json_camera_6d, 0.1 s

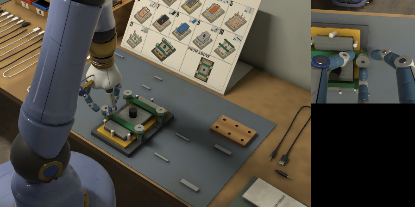R -135 11 1211, -2 76 65, -42 -59 69, 35, tips 0 -26 147, 22 13 147, -22 13 147. Base. Camera 865, 2 -76 -65
{"arm": {"position": [-0.135, 0.011, 1.211], "rotation": [-0.907, 0.259, -0.331, -0.420, -0.594, 0.686], "gripper": 0.035, "thumb": [0.000, -0.026, 0.147], "index": [0.022, 0.013, 0.147], "middle": [-0.022, 0.013, 0.147]}, "base": [0.000, 0.000, 0.000]}

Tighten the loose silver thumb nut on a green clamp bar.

{"arm": {"position": [-0.134, 0.011, 1.211], "rotation": [-0.583, 0.520, -0.625, -0.812, -0.389, 0.434], "gripper": 0.035, "thumb": [0.000, -0.026, 0.147], "index": [0.022, 0.013, 0.147], "middle": [-0.022, 0.013, 0.147]}, "base": [0.000, 0.000, 0.000]}
